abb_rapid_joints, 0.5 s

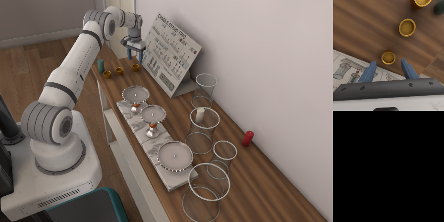R joints -48 66 52 0 63 15, 543 541 73, -1 0 -100, -55 84 0, 62. Torso joints 480. Base. Camera 117 -595 865, 36 62 -70, 89 -45 6
MoveAbsJ [-48.2,65.6,51.6,0.2,63.1,14.9], vmax, fine, tool0;
g_MoveTo 62.2;
Set_torso [480.4];
Set_base [0.0,0.0,0.0];

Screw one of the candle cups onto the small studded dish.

MoveAbsJ [-48.1,68.6,51.5,0.3,60.1,14.7], vmax, fine, tool0;
